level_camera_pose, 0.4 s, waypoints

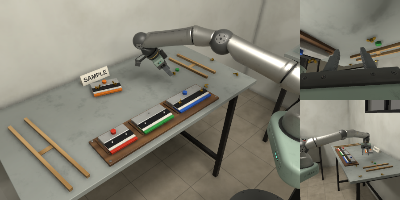R 93 692 1144, 60 79 15, -24 0 97, 48. Camera 768, 0 61 79, 100 0 0
R523673536560579515476500597048

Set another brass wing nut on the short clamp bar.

R530675554554572544437500577048
